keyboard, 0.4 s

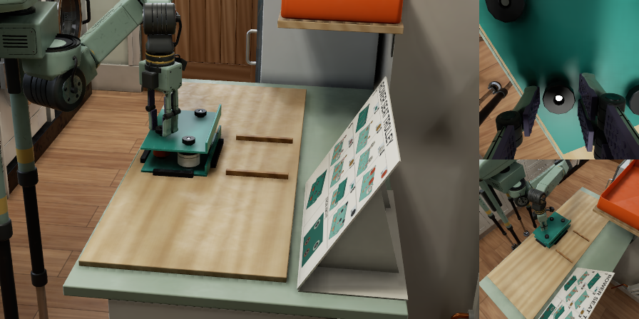R -162 696 1688, 0 100 0, 84 0 -55, 36. Base. Camera 796, 1 42 91, 100 -2 0

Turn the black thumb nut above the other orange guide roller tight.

> e10 x13
